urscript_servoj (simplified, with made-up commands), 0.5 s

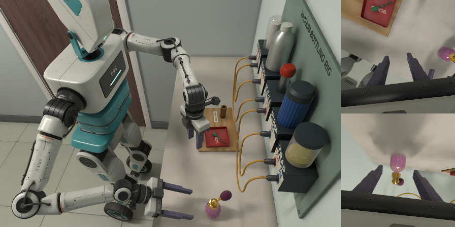R joints -9 64 -12 118 -153 27 -146, 531 -323 80, 85 23 -48, -27 96 0, 86. L joints 97 -12 -91 51 97 -92 -70, 503 -100 177, 0 0 -100, 73 -68 0, 50. Torso joints 382. Base. Camera 641 -683 1012, -25 62 -74, 95 29 -8
right: servoj([-0.1644, 1.1121, -0.2067, 2.0552, -2.6685, 0.4658, -2.5478])
right: rq_move(84)
left: servoj([1.6907, -0.2102, -1.5915, 0.8816, 1.6887, -1.6104, -1.2274])
left: rq_move(156)
set_torso([0.382])
set_base([0.000, 0.000, 0.0000])

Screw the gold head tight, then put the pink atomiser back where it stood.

right: servoj([-0.1846, 1.1193, -0.1938, 2.0629, -2.6768, 0.4595, -2.5352])
left: servoj([1.6899, -0.2101, -1.5925, 0.8828, 1.6875, -1.6091, -1.2264])
set_base([0.000, 0.000, 0.0002])
